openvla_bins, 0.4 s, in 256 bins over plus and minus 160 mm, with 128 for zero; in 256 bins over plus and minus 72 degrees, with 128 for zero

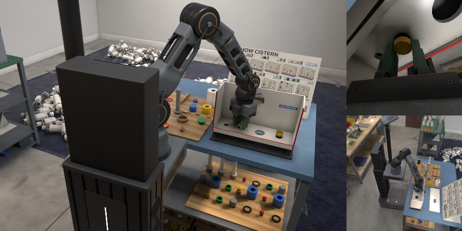R 276 33 1240, -3 87 49, 61 40 -68, 27. Base. Camera 701, 3 -87 -48

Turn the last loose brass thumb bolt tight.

131 128 127 129 112 119 114 128 128 128
